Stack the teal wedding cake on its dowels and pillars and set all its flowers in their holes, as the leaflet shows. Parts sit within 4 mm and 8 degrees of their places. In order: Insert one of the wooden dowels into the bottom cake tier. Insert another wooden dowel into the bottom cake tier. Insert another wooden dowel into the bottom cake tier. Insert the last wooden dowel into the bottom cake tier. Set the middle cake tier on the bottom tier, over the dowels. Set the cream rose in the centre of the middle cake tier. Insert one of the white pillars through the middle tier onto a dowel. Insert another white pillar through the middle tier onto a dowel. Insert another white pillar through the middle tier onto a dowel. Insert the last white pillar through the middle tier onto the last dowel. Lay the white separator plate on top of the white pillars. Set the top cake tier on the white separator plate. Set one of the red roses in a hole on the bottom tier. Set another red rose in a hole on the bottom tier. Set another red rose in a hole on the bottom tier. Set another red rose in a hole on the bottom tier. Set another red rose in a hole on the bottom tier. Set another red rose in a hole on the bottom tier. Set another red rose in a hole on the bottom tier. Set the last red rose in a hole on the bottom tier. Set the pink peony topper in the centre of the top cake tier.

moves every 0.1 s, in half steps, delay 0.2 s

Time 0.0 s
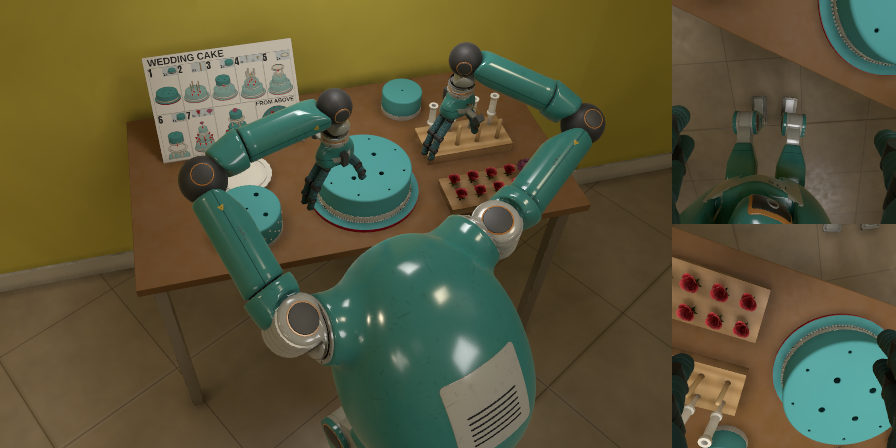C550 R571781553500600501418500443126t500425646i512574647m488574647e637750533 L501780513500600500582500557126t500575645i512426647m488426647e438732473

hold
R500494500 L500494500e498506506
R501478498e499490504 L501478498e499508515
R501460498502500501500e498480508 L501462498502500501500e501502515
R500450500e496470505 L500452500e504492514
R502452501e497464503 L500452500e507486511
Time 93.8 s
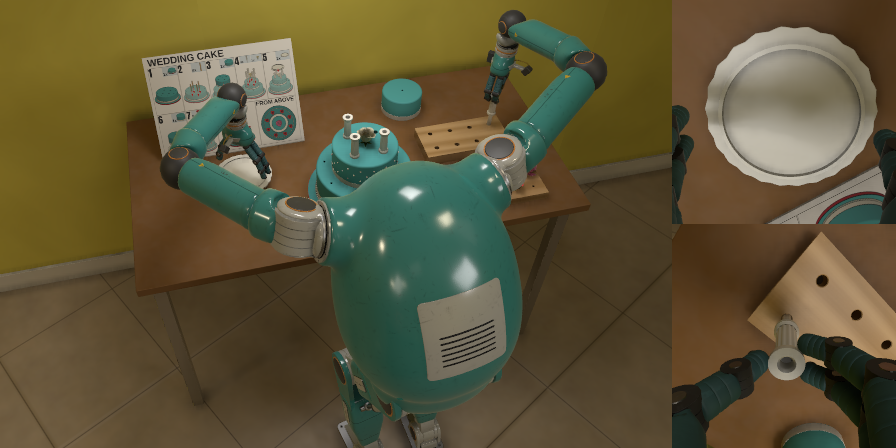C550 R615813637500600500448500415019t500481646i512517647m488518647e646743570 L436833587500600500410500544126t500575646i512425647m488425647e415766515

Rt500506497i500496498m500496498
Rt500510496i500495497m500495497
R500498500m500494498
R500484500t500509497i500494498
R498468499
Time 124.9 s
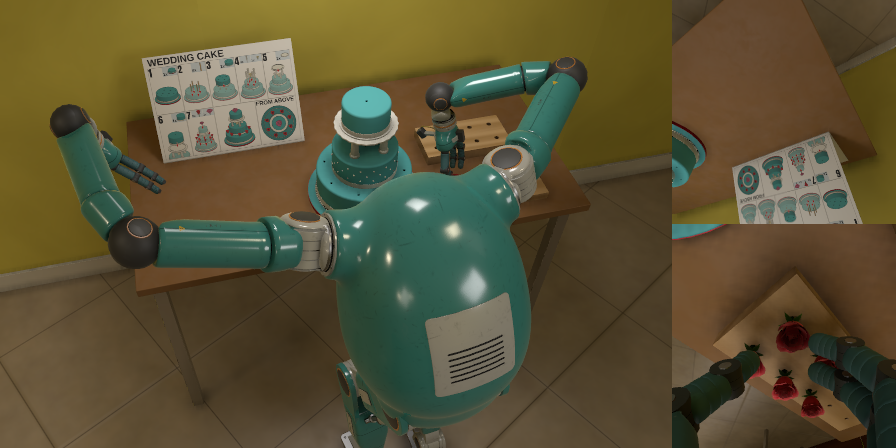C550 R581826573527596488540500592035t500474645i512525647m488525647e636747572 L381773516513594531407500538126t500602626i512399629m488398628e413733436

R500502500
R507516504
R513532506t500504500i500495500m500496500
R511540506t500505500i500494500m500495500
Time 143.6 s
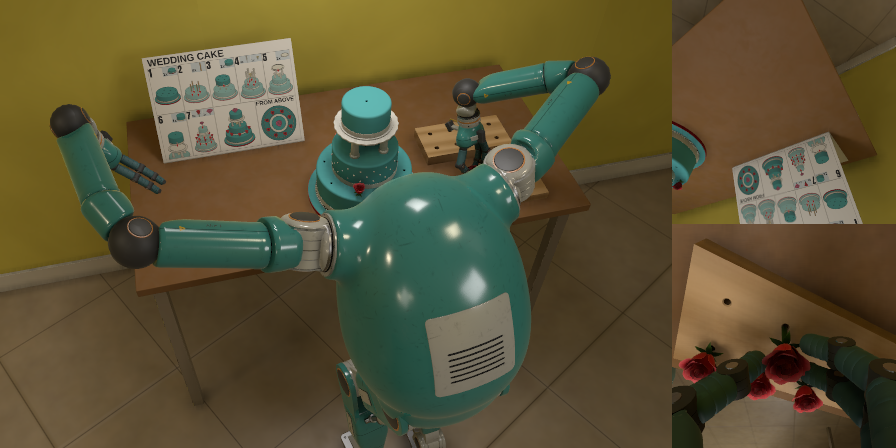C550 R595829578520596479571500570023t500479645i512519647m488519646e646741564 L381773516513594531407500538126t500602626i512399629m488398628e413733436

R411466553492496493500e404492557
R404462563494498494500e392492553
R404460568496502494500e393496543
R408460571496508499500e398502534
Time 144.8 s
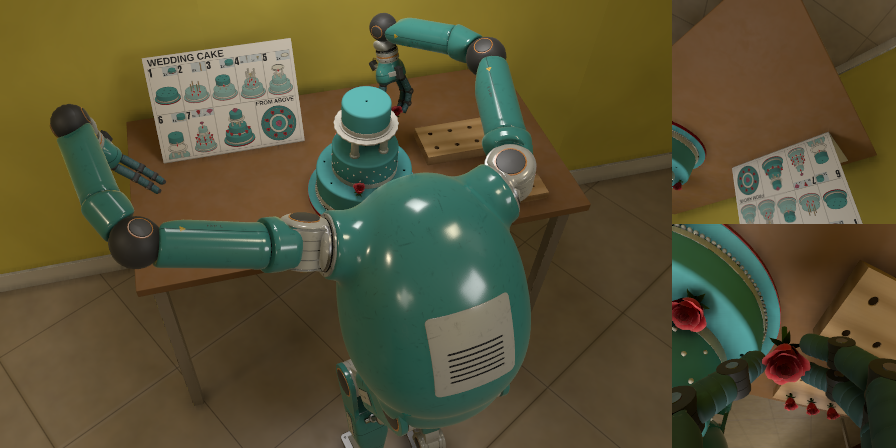C550 R540805614521595475575500566023t500479645i512519647m488519646e586741583 L381773516513594531407500537126t500602626i512399629m488398628e413733436

R390484475503454503500
R396488464502450501500
R402494452502450501500
R413504438502450501500
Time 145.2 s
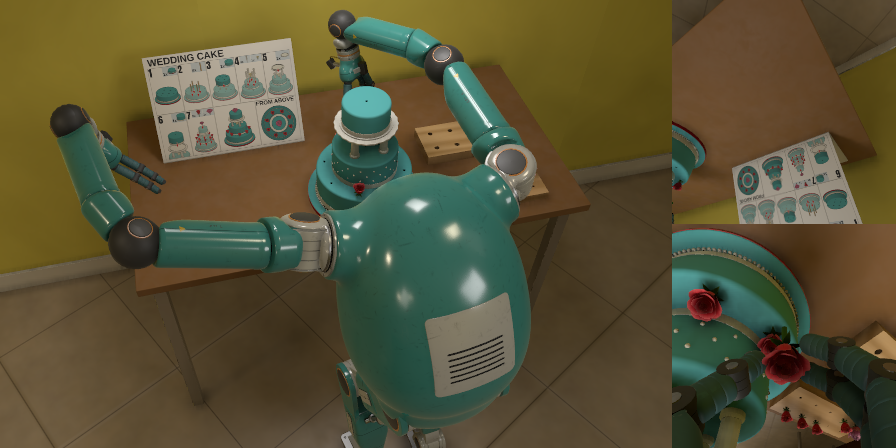C550 R515800611525596485552500585023t500479645i512519647m488519646e562743577 L381773516513594531407500537126t500602626i512399629m488398628e413733436

R426514423500450500500
R446524413500456500500
R473532409499466502500e513480506
R494530427499478502500
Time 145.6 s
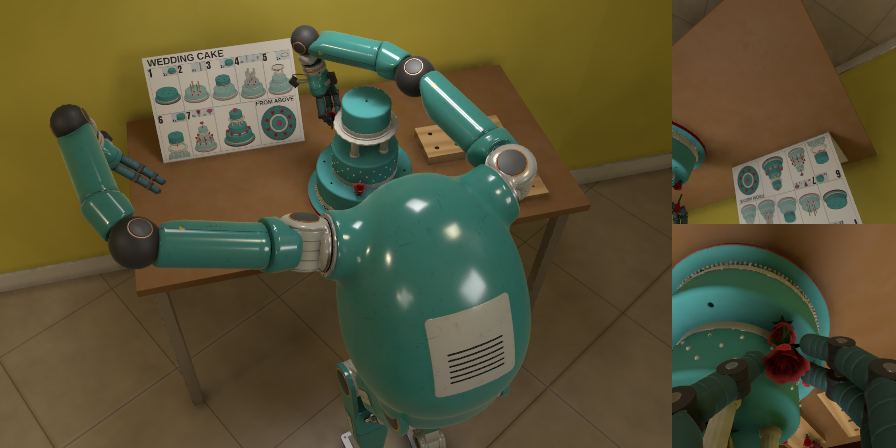C550 R496800598529595495517500599023t500479645i512519647m488519646e546744568 L381773516513594531407500538126t500602626i512399629m488398628e413733436

R502520454499490502500
R504512476
R502506488500498500500
R502504494
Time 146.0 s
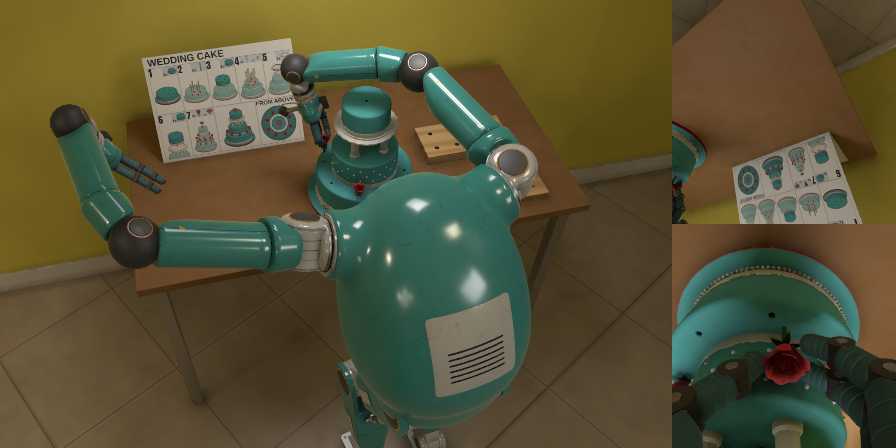C550 R493806583529596501498499600023t500479645i512519647m488519646e549741569 L381773516513594531407500538126t500602626i512399629m488398628e413733436

R501500496498500499500
hold
hold
hold
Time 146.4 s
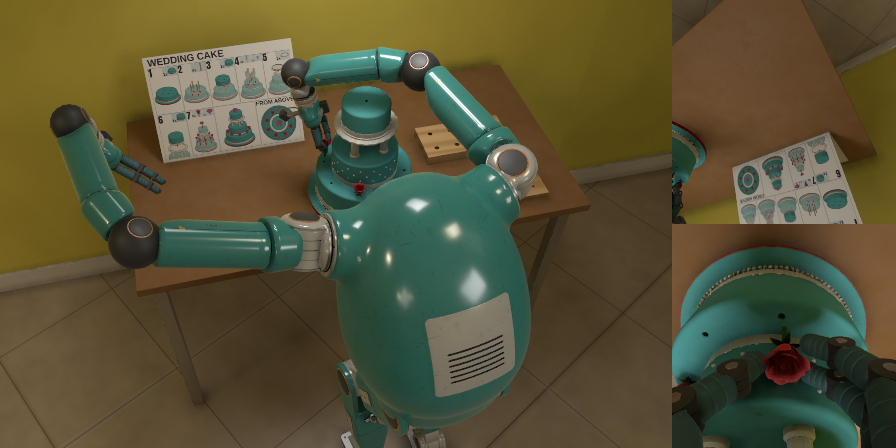C550 R494807581529596501497500600023t500479645i512519647m488519646e550741570 L381773516513594531407500538126t500602626i512399629m488398628e413733436

R501512498503500503500
R499524496504500506500
R501532498
R500536500
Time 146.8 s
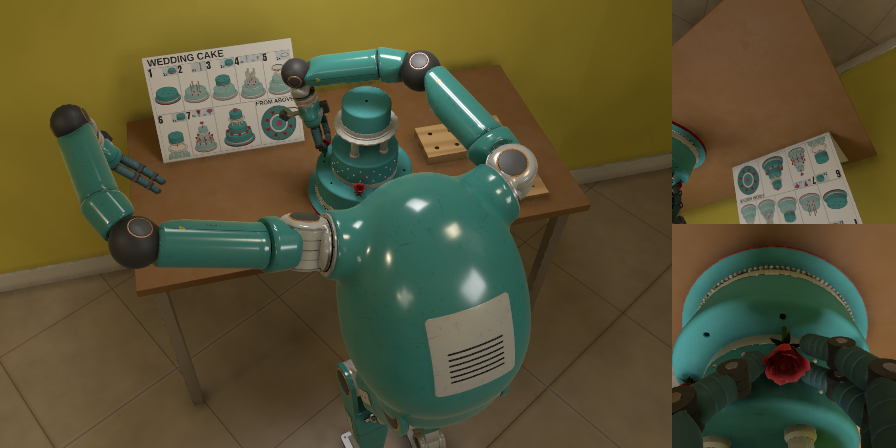C550 R493808581529596502497499600023t500479645i512519647m488519646e550741570 L381773516513594531407500538126t500602626i512399629m488398628e413733436

R498534499
R500526500
R500514500
hold
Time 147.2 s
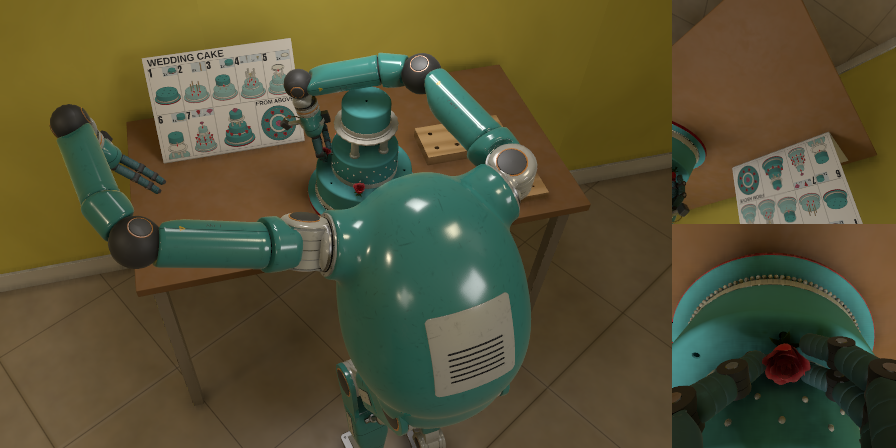C550 R493815580527596502497498600023t500479645i512519647m488519646e551744571 L381773516513594531407500538126t500602626i512399629m488398628e413733436

R500500500
hold
Rt500506498i500494498m500496499
Rt500502500i500498500m500499500
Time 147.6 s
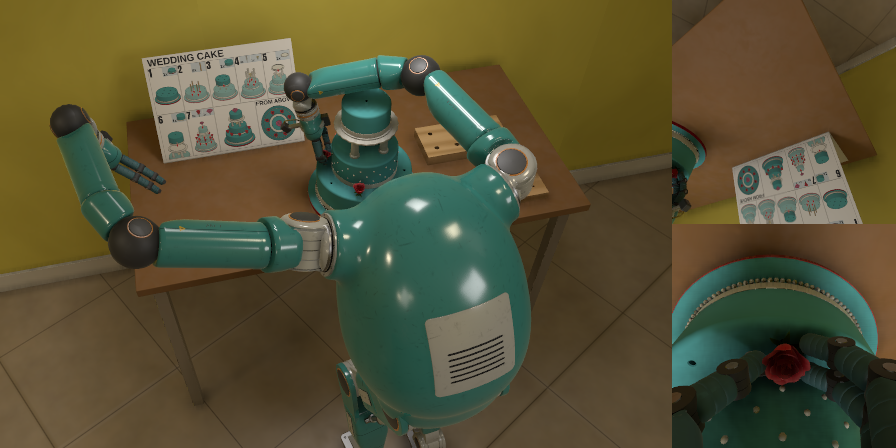C550 R493817580527596502497498600023t500479645i512519647m488519646e551745571 L381773516513594531407500538126t500602626i512399629m488398628e413733436

R499498502t500499500i500501500m500501500
Rt500498500i500502500m500502500
R498496499t500497500i500504500m500504500
R494488498t500497500
R491476503i500504500m500503500
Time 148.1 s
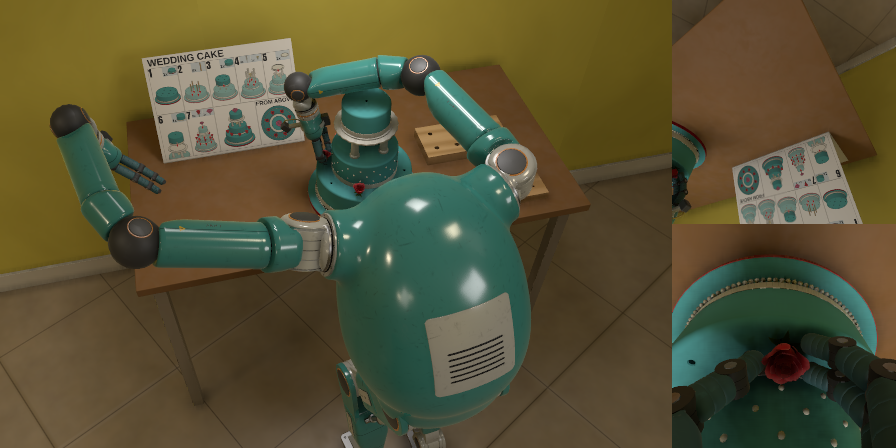C550 R493817581527596502497498600026t500477645i512520647m488520646e551745571 L381773516513594531407500538126t500602626i512399629m488398628e413733436

R491462520500502500500m500503500
R495454542500504500500t500499500
R510462573500506500500
R529476600500508500500
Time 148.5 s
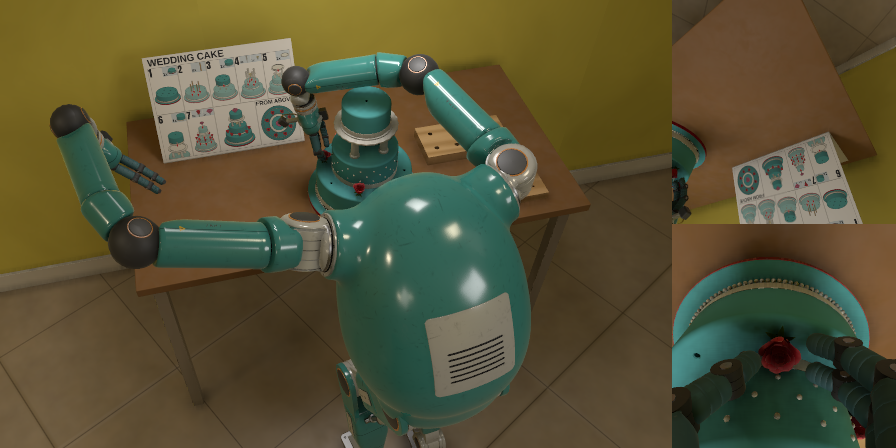C550 R492812582527596502498498600033t500475645i512524647m488524646e549744570 L381773516513594531407500538126t500602626i512399629m488398628e413733436

R548492610500510500500
R563500604500510500500
R580504591
R592506574500504500500
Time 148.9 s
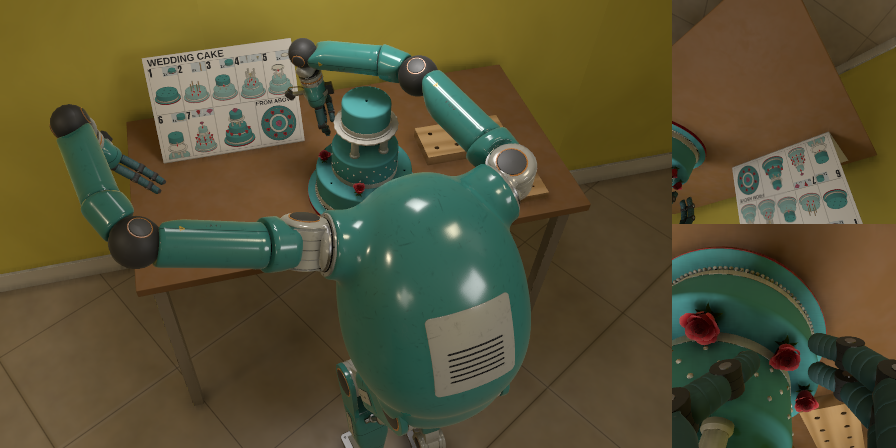C550 R497806601527596500504499600034t500474645i512525647m488525646e549745570 L381773516513594531407500538126t500602626i512399629m488398628e413733436

R605510553500504500500
R613512533e614472539
R616516510502502501500e629470531
R614520491e629478523
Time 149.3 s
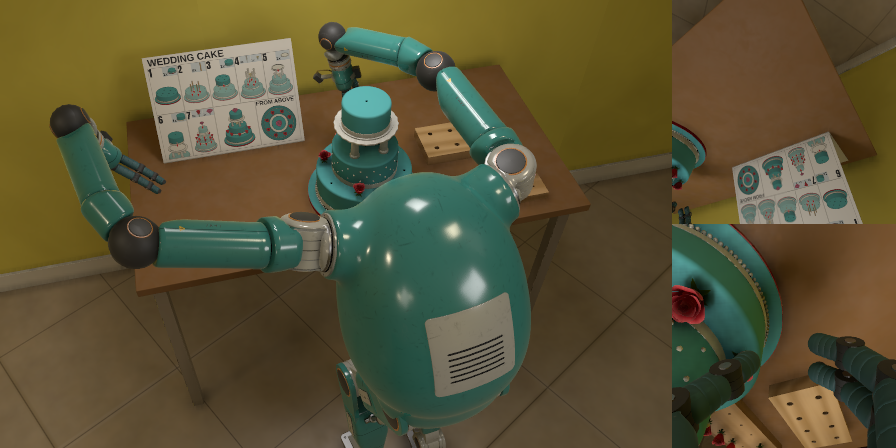C550 R516807618527596498508500600034t500474645i512525647m488525646e563746578 L381773516513594531407500538126t500602626i512399629m488398628e413733436

R610528471501504498500e621486510 Le502496501
R605534456499504497500e611488500
R598540443497504497500 Le497508501
R589538439499504497500
